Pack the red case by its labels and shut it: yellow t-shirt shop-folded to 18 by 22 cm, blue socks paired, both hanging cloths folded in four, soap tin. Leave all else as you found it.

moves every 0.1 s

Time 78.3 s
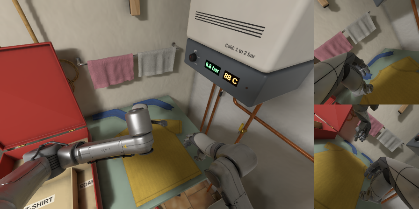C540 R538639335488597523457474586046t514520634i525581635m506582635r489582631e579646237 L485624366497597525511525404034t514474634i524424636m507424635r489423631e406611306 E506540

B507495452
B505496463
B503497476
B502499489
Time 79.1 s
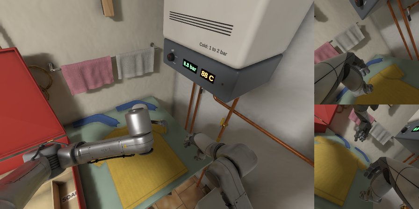C540 R538639335489597523457474586046t514520634i525581635m506582635r489582631e580646236 L485624366497597525511526404034t514474634i524424636m507424635r489423631e409611309 E506540

hold
E503505
E514523
E527545
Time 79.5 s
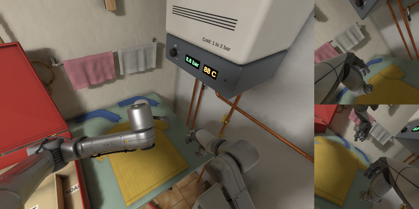C543 R542638335489597523459474588046t514520634i525581635m506582635r489582631e580645234 L489623367498597525509526404034t514474634i524424636m507424635r489423631e411610312 E507543

E535558
E530550
hold
hold
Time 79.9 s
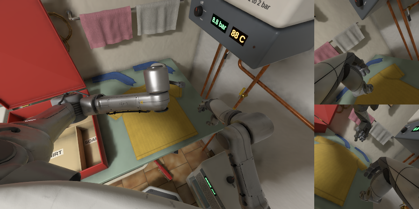C554 R554634332492597524470474592046t514520634i525581635m506582635r489582631e581641227 L506619371501597526497526403034t514474634i524424636m507424635r489423631e422606325 E514554

hold
hold
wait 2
R499500499 L502500501
R495507501498499499500t500503500i500497500m500497500r500497500 L512504513499501500500t500503500i500497500m500497500r500498501
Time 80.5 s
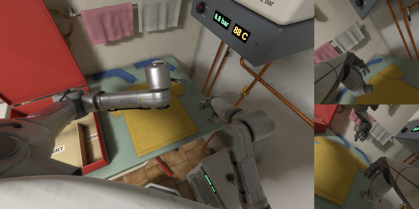C554 R554634332492597524470474592046t514520634i525581635m506582635r489582631e581641227 L507619371501597526497526403034t514474634i524424636m507424635r489423631e423606325 E514554

R491515503495498498500t501509500i500496500m500498500 L522508525497501500500
R490518505494498498500t500501500i500499500m500499500r500499500 L527512531496501500500r500498500
R489518505495498498500t500503500i500499500m500499500r500499500 L528515532496502500500e525492512
R490518503495498498500t500498500i500501500 L528516530497502500500e525491511
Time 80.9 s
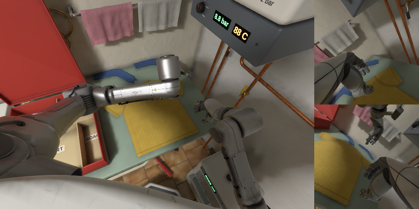C554 R550641334494598517467482593040t514524634i525579635m506580635r489580631e579641230 L517624383500598520495520402040t514477634i524421636m507422635r489421631e432603329 E514554

R491519501494498498500t500499500 L526517529497502500500e526493508
R493520502494497498500 L525521527496502499500e526495506
R493520502495497498500 L524525526496502499500e527496505
R495519502496498498500 L522529525496502500500e527496503
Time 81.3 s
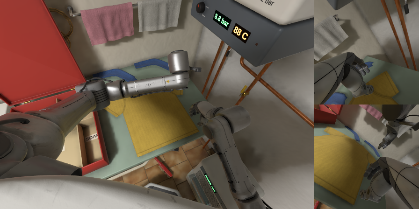C554 R547650335497600508463491593040t514523634i525579635m506579635r489579631e578641233 L528634395500599513492513401040t514477634i524421636m507421635r489421631e443601332 E514554

R497518501497499499500 L519532523496502500500
R499518500497499499500 L515535518495502499500
R499517499497499499500 L512538513495502499500
R499514499 L507538508496502499500
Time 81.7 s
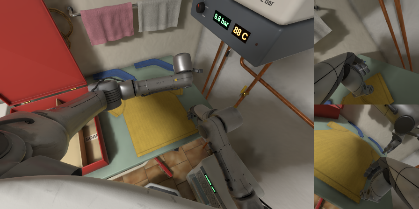C554 R546659335499600503461497592040t514523634i525579635m506579635r489579631e578641233 L535649403500600505489505401040t514477634i524421636m507421635r489421631e454601331 E514554

R499511499 L503536503498502500500
R499509499 L500530500499501500500
R499508499 L499522499e507504496
R500506499 L499512499e503501498
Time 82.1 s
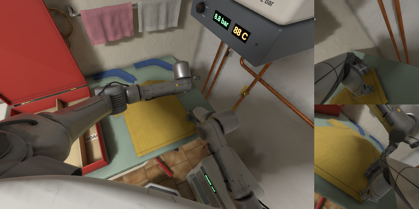C554 R546663335499600503461497592040t514523634i525579635m506579635r489579631e578641231 L536663404500600502488502401040t514477634i524421636m507421635r489421631e458603329 E514554

L500504498
hold
hold
R499501499 L499501499
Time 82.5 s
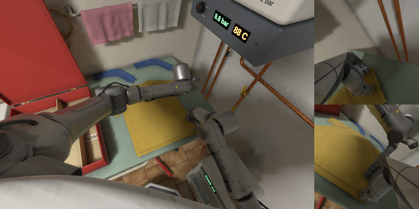C554 R546664335499600503461497592040t514523634i525579635m506579635r489579631e578641231 L536664404500600502488502401040t514477634i524421636m507421635r489421631e458604329 E514554

R499503499 L499503499
R499504499 L500503499
R500503499 L500503499
R500502499
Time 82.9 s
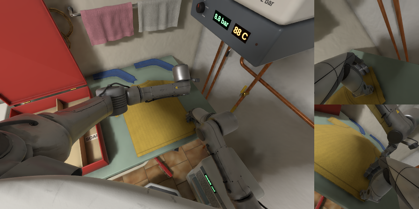C554 R546665335499600503461497592040t514523634i525579635m506579635r489579631e578641231 L537665404500600502488502401040t514477634i524421636m507422635r489421631e459604328 E514554

Rt500503500i500499500r500497500
Rt500507499i500496499m500498499r500495500
Rt501512498i500493499m500497499
Rt501511498 Li501501499
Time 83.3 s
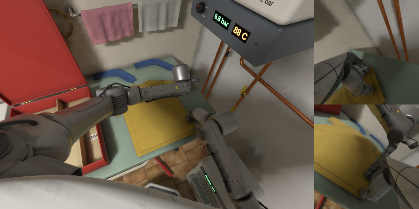C554 R546665335499600502461497592033t515528633i525576635m506577634r489575631e578641231 L537665404500600502487502401040t514477634i524421636m507421635r489421631e459604329 E514554

Rt500505499i500497500m500498500r500498500
Rt499499501r500497500
Ri500500501m500499501
Rt499497501r500498500
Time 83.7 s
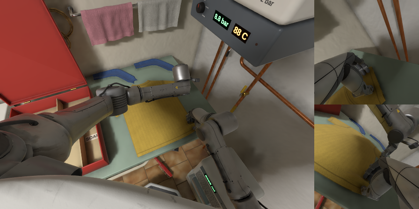C554 R546666335499600503461497592025t516533633i525573635m506575635r489572631e578641231 L537665404500600502487502401039t514477634i525422635m507422635r489421631e459604329 E514554

Rm500499500r500498500
Rm500498500r500498500
Rt499497501
Rt499497501 Lt500498500i500501500m500502500r500502500
R499501500t499496501i500501500m500501500r500502500 Lt500494499i499502500m500501500r500505500
Rm500500501r500505500 Lt501486497i499506499m500504499
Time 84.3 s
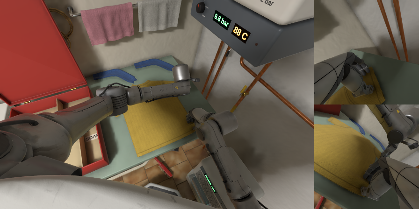C554 R546665336499600503461497592027t515531633i525573635m506574635r489570631e578641231 L537665404500600502487502401036t514475634i525423635m507423635r489424631e459604329 E514554

R499501501t499495501e505498504 Lt502478495i499510498m500506499r500504500
R499501501t500499501i500498500m500498500r499500500e508498505 Lt501481495i499510498r500503500
R499501501t500503500r500496500 Lt500487497i499508499m500505499r500503500
Rt501512497i500493498m500497498r500495500 Lt499493498i500506499m500505499r500505500
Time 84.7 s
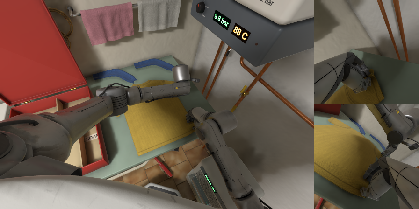C554 R546665336499600502461497592026t515530634i525572635m506572635r489571631e579641232 L537666404500600502488502401007t518454629i524434633m507429634r489428631e459604328 E514554

R499501501t502521494i499489497m500494498r500496500 Lt499495499m500505499
R499501502t501518494i499489497r500497500 Lt499496499i500504499m500504499r500504500
Rt500511496 Lt499496499i500504499m500503500r500503500
R499499501t499505499i500495499m500497500r500497500 L499499499t499496499m500503500r500503500
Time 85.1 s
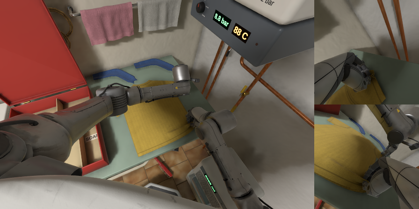C554 R545666337499600502461497592002t518547629i524563633m506567633r489567631e579640232 L536666404500600502488502401000t519452629i524437633m507434633r489433631e459604328 E514554

Rt499504499 Lt499495499i499505499m500503500r500503500
R499499501t499505499i499495499m500497500r500497500 Lt499495498m500503500r500503500
R498500501t499507498i499494498m500496499r500497500 Lt499494498i499506499
R498500501t499507498 Lt499494498i500507499m500502500r500502500
